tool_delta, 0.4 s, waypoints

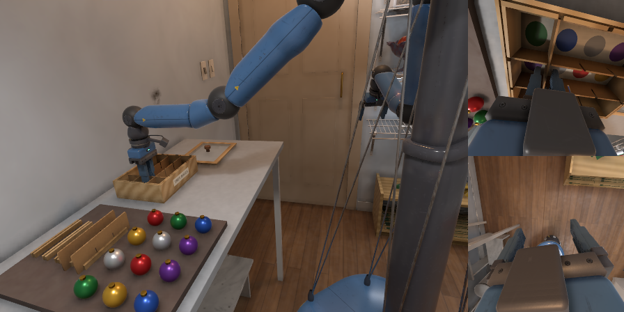R 632 397 1345, 3 94 34, 100 0 -9, 94. L -349 421 914, 0 100 0, 34 0 94, 22. Base. Camera 477, -4 37 93, 100 9 0

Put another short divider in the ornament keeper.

L498488446500502494512 B500500500
